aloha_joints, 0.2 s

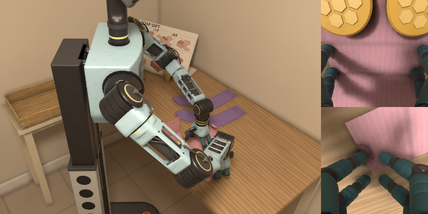R joints 48 22 -87 77 -124 58 136, 444 -36 22, 8 19 -98, -25 95 17, 15, tips 18 -17 132, 19 14 131, -19 14 131, -19 -13 131. L joints 40 36 -81 93 47 -71 7, 383 138 14, 0 0 -100, -58 81 0, 110, tips 19 64 131, 19 -63 131, -19 -64 131, -19 64 131. Torso joints 822. Base. Camera 140 -906 1032, 4 79 -61, 100 -4 3
[0.692, 0.626, -1.420, 1.619, 0.823, -1.245, 0.113, 0.99, 0.019, 0.064, 0.131, 0.019, -0.063, 0.131, -0.019, -0.064, 0.131, -0.019, 0.064, 0.131, 0.846, 0.381, -1.518, 1.349, -2.172, 1.018, 2.373, 0.13, 0.018, -0.017, 0.132, 0.019, 0.014, 0.131, -0.019, 0.014, 0.131, -0.019, -0.013, 0.131, 0.822, 0.000, 0.000, 0.000]

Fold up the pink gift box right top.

[0.682, 0.625, -1.424, 1.602, 0.822, -1.227, 0.105, 0.85, 0.019, 0.063, 0.131, 0.019, -0.057, 0.132, -0.019, -0.063, 0.132, -0.019, 0.057, 0.133, 0.855, 0.392, -1.511, 1.379, -2.167, 1.036, 2.386, 0.00, 0.018, -0.013, 0.131, 0.019, 0.014, 0.132, -0.019, 0.014, 0.131, -0.019, -0.014, 0.131, 0.822, 0.000, 0.000, 0.001]
